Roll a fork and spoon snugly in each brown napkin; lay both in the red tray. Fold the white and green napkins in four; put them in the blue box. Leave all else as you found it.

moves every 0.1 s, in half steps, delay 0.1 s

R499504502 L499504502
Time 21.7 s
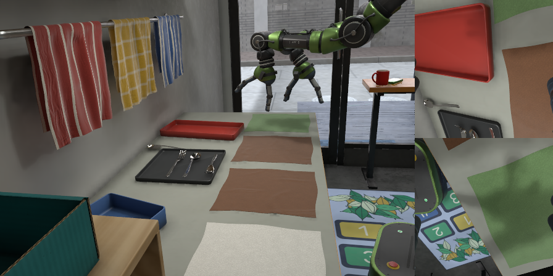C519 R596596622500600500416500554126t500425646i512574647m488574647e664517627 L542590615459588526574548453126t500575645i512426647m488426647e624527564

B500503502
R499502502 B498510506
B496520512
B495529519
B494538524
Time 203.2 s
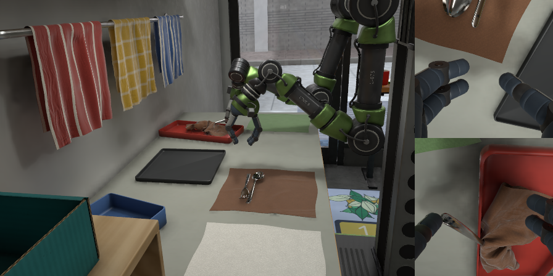C519 R521615637477597506468498405087t500447645i512551647m488551647e611594616 L523604529491600502400492496030t500524645i512477646m488477647e615598507

R504502507t500495500i500506500m500506500
Rm500504500
R503502505t500497500
hold
hold
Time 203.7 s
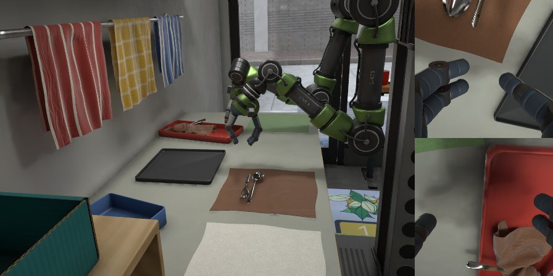C519 R522615638477597506468498405098t500442645i512557647m488557647e611594616 L523604529491600502400492496030t500524645i512477646m488477647e615598507

hold
hold
hold
hold
hold
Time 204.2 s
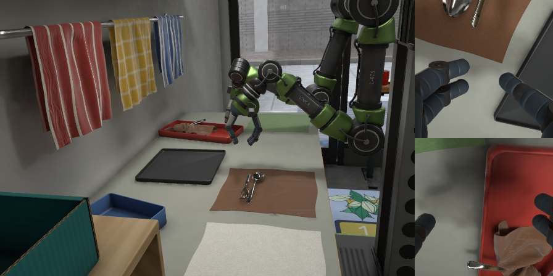C519 R522615638477597506468498405100t500441645i512558647m488558647e611594616 L523604529491600502400492496030t500524645i512477646m488477647e615598507

hold
R502500501
hold
hold
hold
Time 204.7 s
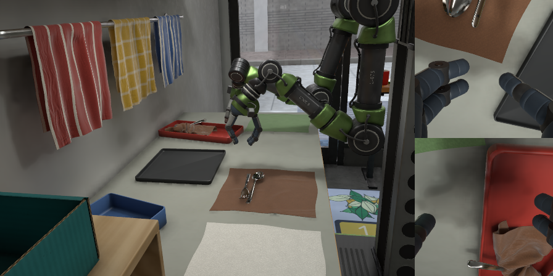C519 R522615638477597506468498405100t500441645i512558647m488558647e611594616 L523604529491600502400492496030t500524645i512477646m488477647e615598507

hold
hold
hold
hold
hold
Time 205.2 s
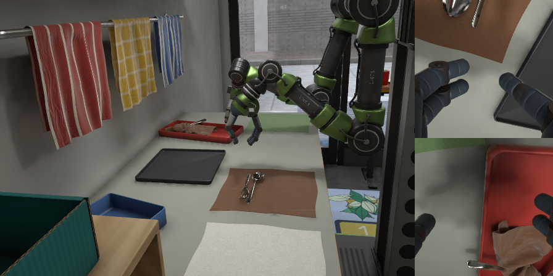C519 R522615638477597506468498405100t500441645i512558647m488558647e611594616 L523604529492600502400492496030t500524645i512477646m488477647e615598507

hold
hold
hold
hold
hold
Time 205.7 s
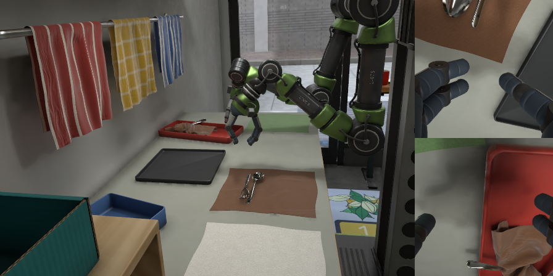C519 R522615638477597506468498405100t500441645i512558647m488558647e611594616 L523604529491600502400492496030t500524645i512477646m488477647e615598507

hold
hold
hold
hold
hold
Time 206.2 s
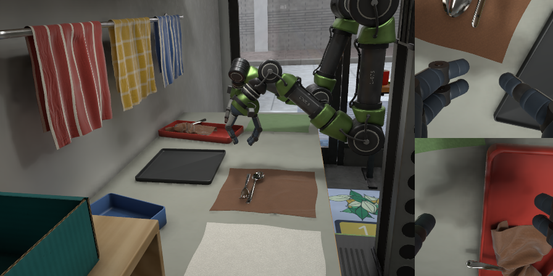C519 R522615638477597506468498405100t500441645i512558647m488558647e611594616 L523604529491600502400492496030t500524645i512477646m488477647e615598507

hold
hold
hold
hold
hold
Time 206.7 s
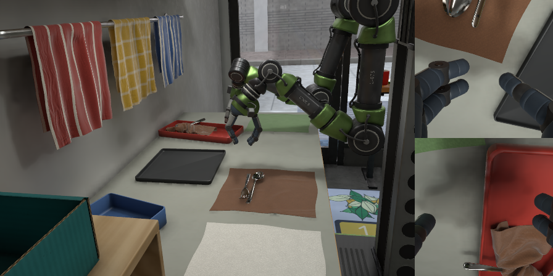C519 R522615638477597506468498405100t500441645i512558647m488558647e611594616 L523604529491600502400492496030t500524645i512477646m488477647e615598507

hold
hold
hold
hold
hold
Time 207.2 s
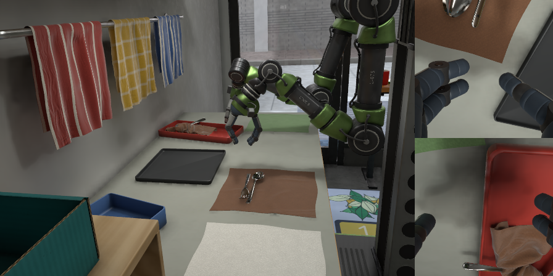C519 R522615638477597506468498405100t500441645i512558647m488558647e611594616 L523604529491600502400492496030t500524645i512477646m488477647e615598507

hold
hold
hold
hold
hold
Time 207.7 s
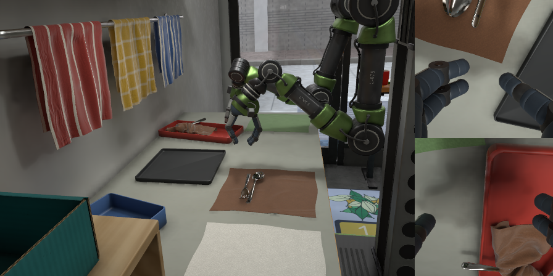C519 R522615638477597506468498405100t500441645i512558647m488558647e611594616 L523604529491600502400492496030t500524645i512477646m488477647e615598507

hold
hold
hold
hold
hold
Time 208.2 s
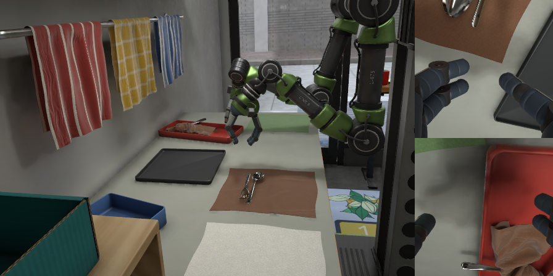C519 R522615638477597506468498405100t500441645i512558647m488558647e611594616 L523604529491600502400492496030t500524645i512477646m488477647e615598507

hold
hold
hold
hold
hold
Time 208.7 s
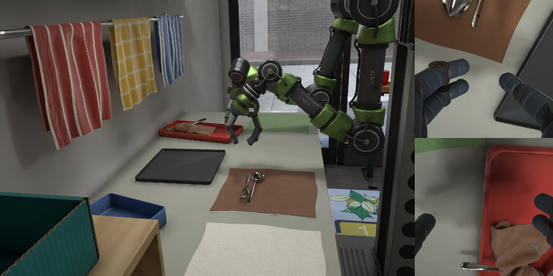C519 R522615638477597506468498405100t500441645i512558647m488558647e611594616 L523604529491600502400492496030t500524645i512477646m488477647e615598507

hold
hold
hold
hold
hold
